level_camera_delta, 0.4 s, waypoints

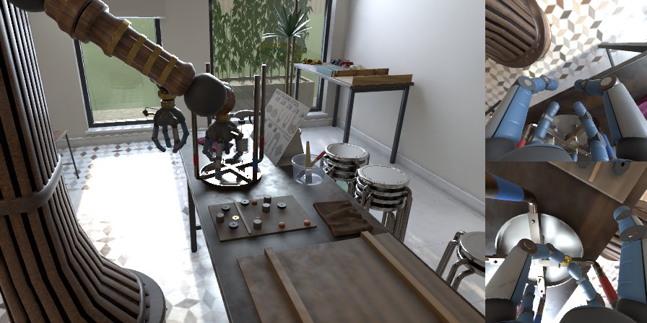R -74 584 1309, -1 100 -1, -99 -1 11, 14, tips 0 -17 162, 121 0 174, 0 17 162, -122 0 174. L -305 576 1464, 0 100 0, -51 0 86, 52, tips 0 36 179, 36 0 179, 0 -35 179, -36 0 179. Base. Camera 685, 0 40 92, 100 -1 0

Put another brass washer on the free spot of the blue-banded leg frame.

R499500564501476499486t500502498i500500500m500496498r500500500 L499500500500500500501t500500500i500500500m500500500r500500500 B500500500
